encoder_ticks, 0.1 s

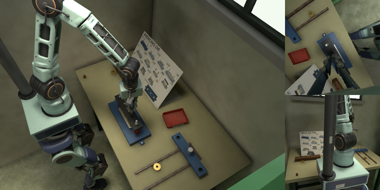R joints -22 18 -57 128 22 44 -124, 342 -169 196, 0 0 -100, -96 26 0, 12. Torso joints 415. Base. Camera 88 -711 1099, 30 52 -80, 88 -48 2
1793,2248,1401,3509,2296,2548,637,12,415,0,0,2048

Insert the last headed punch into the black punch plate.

1807,2259,1415,3515,2312,2535,624,0,415,0,0,2048
